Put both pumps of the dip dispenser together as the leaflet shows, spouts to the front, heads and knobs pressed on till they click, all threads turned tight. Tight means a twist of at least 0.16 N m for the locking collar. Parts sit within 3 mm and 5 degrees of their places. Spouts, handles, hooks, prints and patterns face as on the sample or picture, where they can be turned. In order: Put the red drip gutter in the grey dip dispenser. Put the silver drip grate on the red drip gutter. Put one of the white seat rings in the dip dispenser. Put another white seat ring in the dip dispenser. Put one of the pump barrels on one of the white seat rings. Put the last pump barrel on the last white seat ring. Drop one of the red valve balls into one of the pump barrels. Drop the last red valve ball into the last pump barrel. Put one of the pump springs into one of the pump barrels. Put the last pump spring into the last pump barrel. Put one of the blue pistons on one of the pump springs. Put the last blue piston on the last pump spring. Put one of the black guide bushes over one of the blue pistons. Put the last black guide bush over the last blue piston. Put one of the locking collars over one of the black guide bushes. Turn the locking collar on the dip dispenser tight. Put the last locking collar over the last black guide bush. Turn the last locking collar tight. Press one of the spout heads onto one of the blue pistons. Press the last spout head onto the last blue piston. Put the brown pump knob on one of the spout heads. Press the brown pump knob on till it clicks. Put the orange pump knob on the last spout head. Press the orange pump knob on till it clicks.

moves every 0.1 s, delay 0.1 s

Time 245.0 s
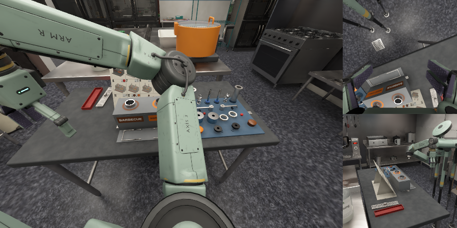C543 R425558301500600500405500531120e501536327

hold
R500497500
R500491500e500491500
R500484500e500483500
R500483500e501481501
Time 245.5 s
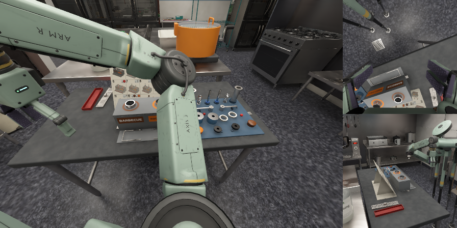C543 R425557301500600500405500531120e501536327

R500489500e500488501
hold
hold
hold
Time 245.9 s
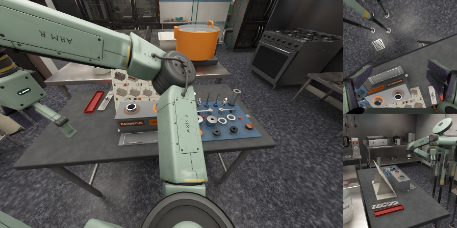C543 R425558301500600500405500531120e501536327

hold
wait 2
B500503500
B499506500
B498509500
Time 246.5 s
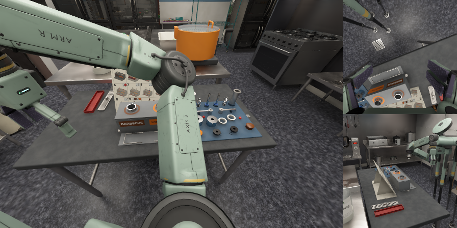C543 R425558301500600500405500531120e501536327

B497512500
B497516500
B496519500
B496522500
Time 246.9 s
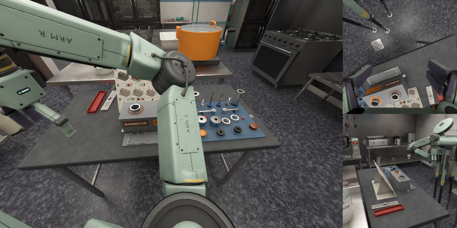C543 R425558301500600500405500531120e501536327

B495525501
B495528501
B494529500
B494532500
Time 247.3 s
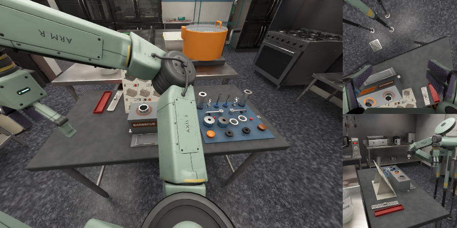C543 R425558301500600500405500531120e502536327

B493534500
B493537501
B492539500
B492540500
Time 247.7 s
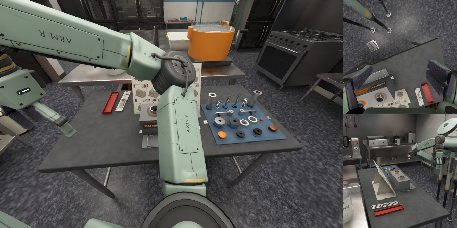C543 R425558301500600500405500531120e502536327

B492542500
B492543501
B491545501
B491546501
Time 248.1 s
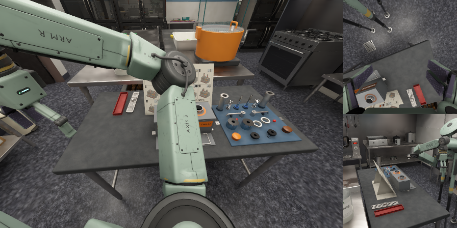C543 R425558301500600500405500531120e504536327

B491546500
B491546500
B491547500
B491547501
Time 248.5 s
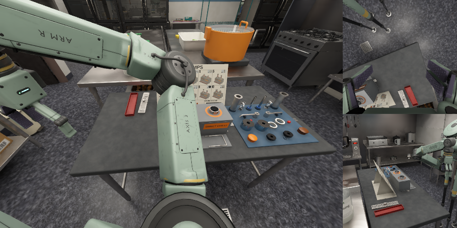C543 R425558301500600500405500531120e501536327

B491546501
B491546500
B491545500
B491544501
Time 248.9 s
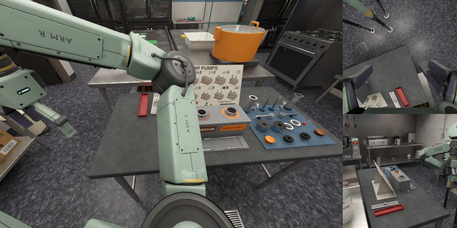C543 R425558301500600500405500531120e502536327

B491543501
B492541500
B493540500
B493537500
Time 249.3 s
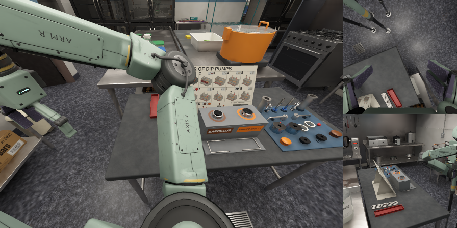C543 R425558301500600500405500531120e502536327

B493536501
B493534501
B494532500
B494530500
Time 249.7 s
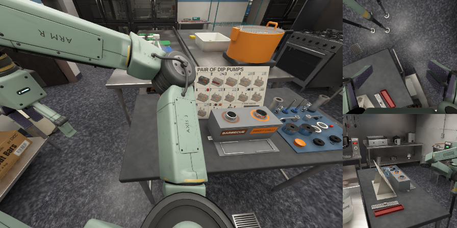C543 R425558301500600500405500531120e502536327

B495527500
B495523501
B496520500
B496518500
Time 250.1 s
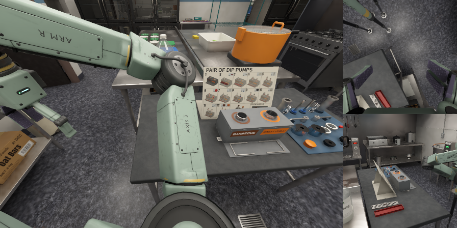C543 R425558301500600500405500531120e502536327

B497515500
B498512500
B499508500
B499505500
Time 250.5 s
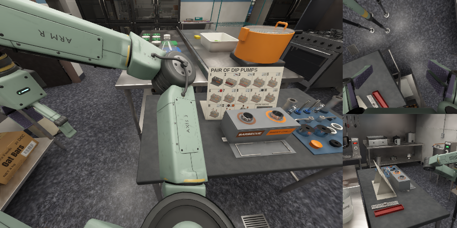C543 R425558301500600500405500531120e502536327

hold
hold
hold
hold
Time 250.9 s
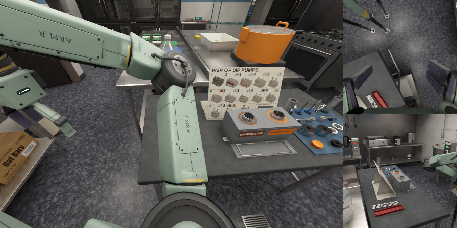C543 R425558301500600500405500531120e501536327

hold
R503495504500503500500
R508490511500508500500
R517493526500517500500
R525501539500526500460
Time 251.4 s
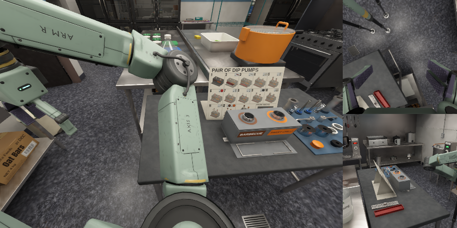C543 R427556304500600500408500539120e506535327

R532509549500532500460
R534514551500535500460
R534518552500535500460
R533520551500535500460
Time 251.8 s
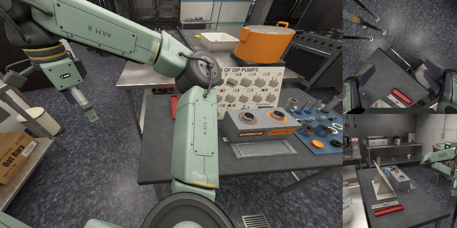C543 R440560324500600499435500576103e524537326

R534521551501534500460
R533522549501533500460
R533523550501534500460
R532524549500534499460
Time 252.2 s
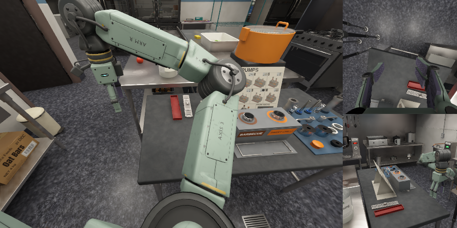C543 R455569345499600500480500598067e537541323

R533525550500534499462
R532525549501533500500
R532526548501532500500
R532527549501533500500
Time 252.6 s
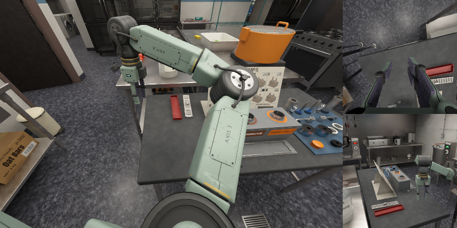C543 R471581368500600499535501594026e544545322

R530527547501532500500
R531529548501533500500
R531530548501532500500
R530531548501532500500
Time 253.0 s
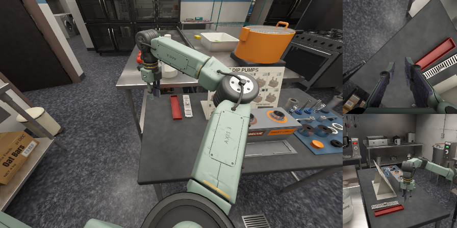C543 R482591385499600499570501571024e544550323

R530532548501532499500
R528532546501531499500
R527534543501529500500
R523534538501525500500
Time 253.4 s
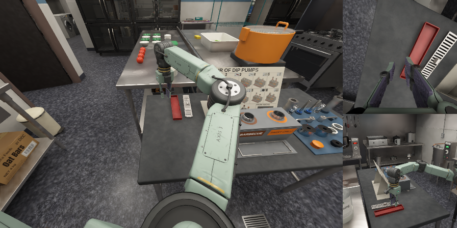C543 R495605405500600499594500533024e539557328

R516531528501518500500
R508525517502511499500
R503519508
R499512502501501500500
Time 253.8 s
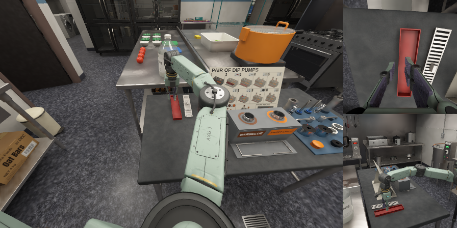C543 R502617415500600500600500509024e535563331

R499506500
R499502500
hold
hold
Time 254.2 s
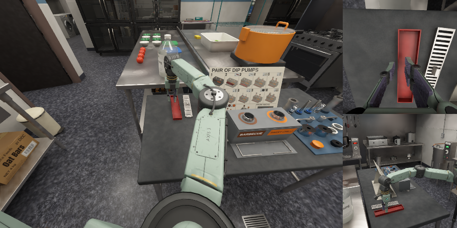C543 R502620415500600500600500509024e535564331

R497503500500501500500
R496507501
R496513501500501500500
R499517501
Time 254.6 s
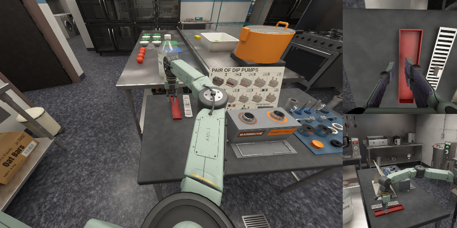C543 R501622415500600500600500508024e534565331

R500515500
R500508500500500500476
R500503500
hold
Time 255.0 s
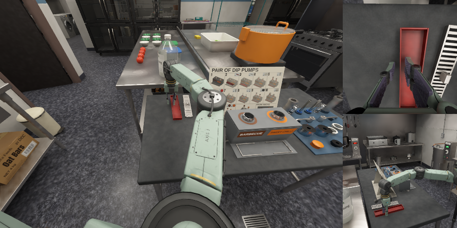C543 R501627415500600500600500508020e535567332

hold
R500500500
hold
hold
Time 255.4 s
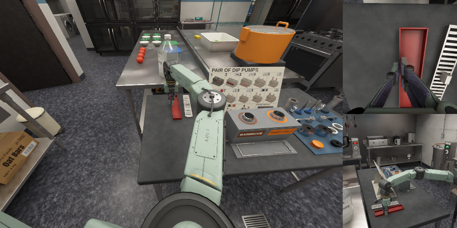C543 R501627415500600500600500508003e535567332

hold
hold
hold
R500499500
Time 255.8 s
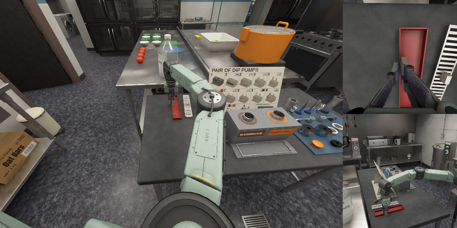C543 R501627415500600500600500508002e535567332

R499495498
R497489493
R493484479500497500500
R490482463500494500500e531490486
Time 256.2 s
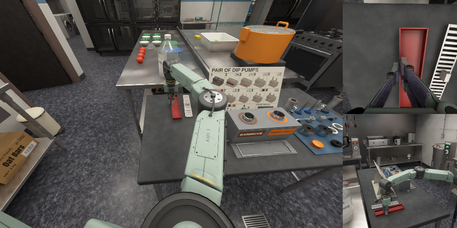C543 R500624413500600500600500508002e539565330

R493482450499491500500
R497484442499489500500
R503486437499486500500
R509488438498485500500
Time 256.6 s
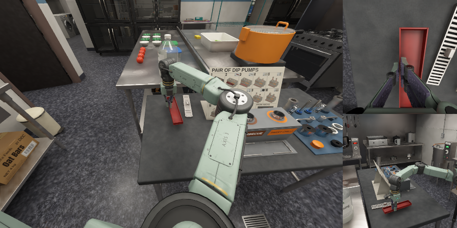C543 R497616388500600502597499525002e556560319

R516490439498483500500
R520491440498482500500
R525492441498481500500
R529493444498481500500
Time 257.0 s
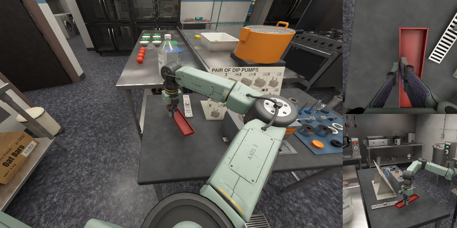C543 R504613366500600502589499545002e573557303

R535494446498480500500
R538495449498480500500e534511449
R541496453498480500500
R545498456499480500500
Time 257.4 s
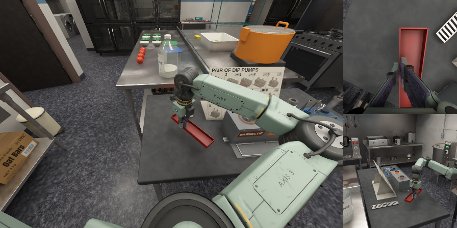C543 R520610342500600501570500571002e587561281

R549498459499480499500e522509437
R551499462499479499500e516499432
R554500466499480499500e510502434
R558500470499480500500e504497433
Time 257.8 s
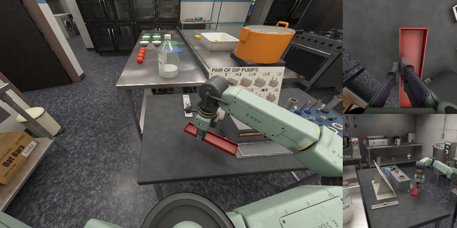C543 R541610325500600501546499589002e594563253

R559501475499481500500e500500441
R560503480499481499500e496496449
R561505485500482499500e494497458
R563505490500483499500e495502470
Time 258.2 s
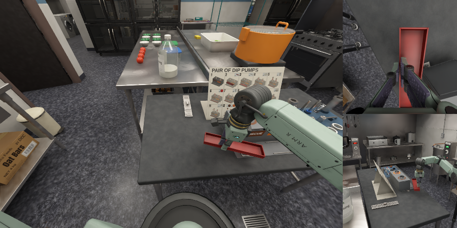C543 R563611317499600500523500597002e593563231

R563506496500484499500
R564509501500485499500
R558511508500488499500
R553512512500490498500
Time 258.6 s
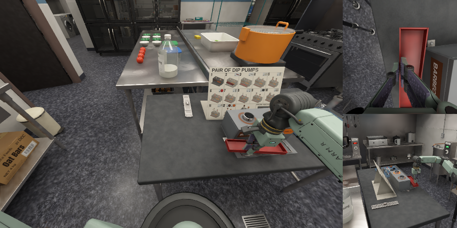C543 R592615316499600500499500600002e592567227

R538513514500493498500
R524513512
R511512508501499499500
R503510504
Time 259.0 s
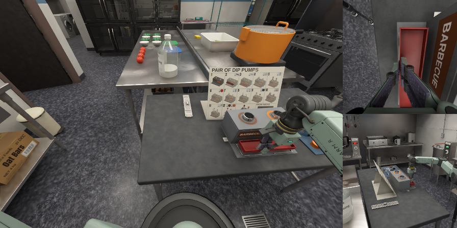C543 R603619320500600499493501600002e593570231

R500505501
hold
hold
R500503500
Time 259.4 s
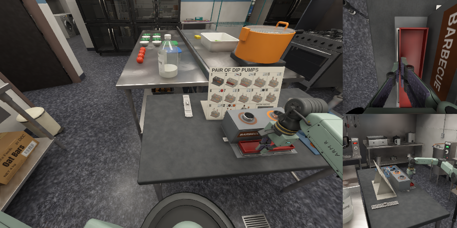C543 R604621320500600500493500600002e594571231

R501506499
R501507499
R500506499
R500505500
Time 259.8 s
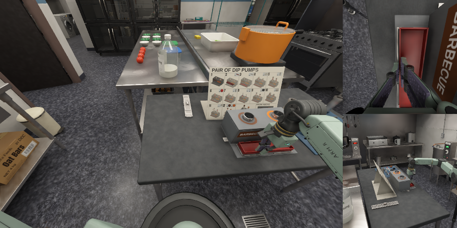C543 R604624320500600500493500600002e594572230

R500505500
hold
hold
R500501500500499500512
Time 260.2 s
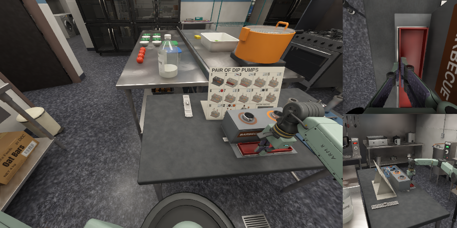C543 R604625320500600500493500600002e594573230

hold
hold
hold
hold
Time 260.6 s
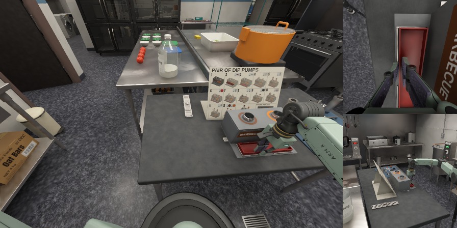C543 R604625320500600500492500600017e594573230

hold
R500499499
R500491500
R500480500
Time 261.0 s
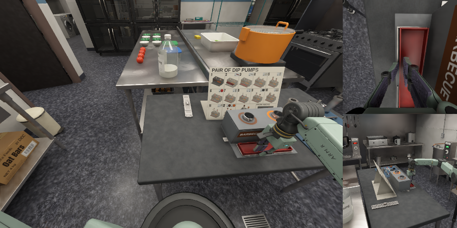C543 R604624320500600500492500600017e594572230

R500465500
R498454500e497469503
R488450499e494459502
R475451500500501500521e492461499
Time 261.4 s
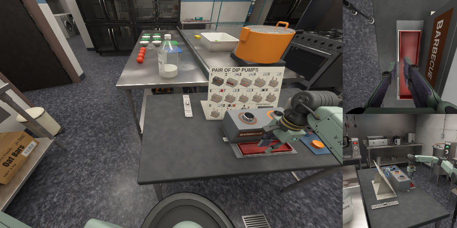C543 R603609320500600500492500600018e592560231

R460459505e494472506
R448467512e496478515
R442478521499501500500e497480525
R441486528e498483534
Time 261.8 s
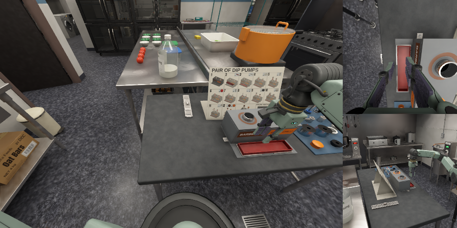C543 R586593323500600500493500600037e590549236

R444495534500501501500e497486542
R445500539500501501500
R449504542500502501500
R451507546
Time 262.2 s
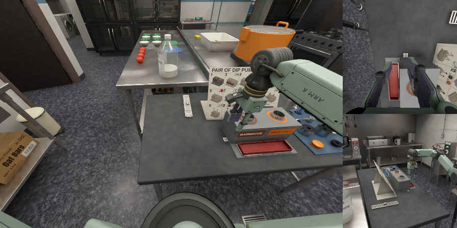C543 R560591340500600499495501600039e588544256

R455510548501501500500
R458512550501501500500
R461514553
R464516555501502501500
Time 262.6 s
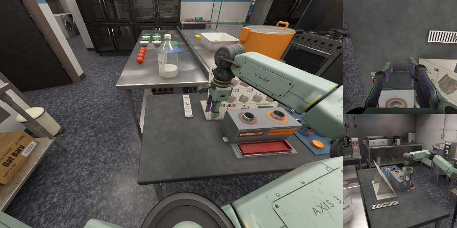C543 R544595358500600499497501600039e581543281

R468518557
R473520558501501500500
R477521561501501500500
R482523562
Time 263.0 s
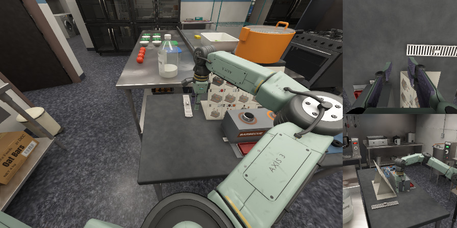C543 R531602382500600499499501600039e568549304

R489523560501501499500
R496523556
R503520545502501499500
R507517531
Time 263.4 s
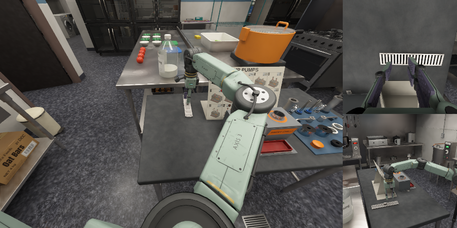C543 R527611406500600498500502600039e551557322

R507514515
R504513505
hold
hold
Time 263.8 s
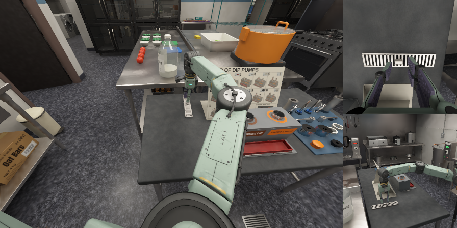C543 R528616412500600500501500600039e549560324

R501500500
hold
hold
hold
R501503499
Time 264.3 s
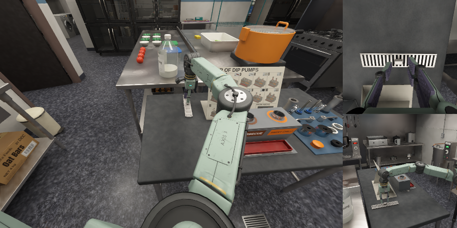C543 R528617412500600500501500600039e549560324

R501507497
R501513498
R500515499
R499513500
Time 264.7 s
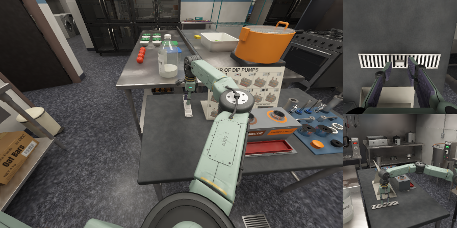C543 R529621411500600500501500600039e551562323

R500508500500500500475
R500504500
hold
hold
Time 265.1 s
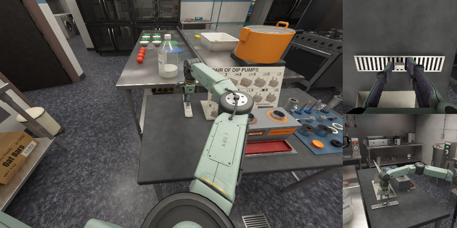C543 R529623411500600500501500600027e551563323

hold
hold
hold
hold
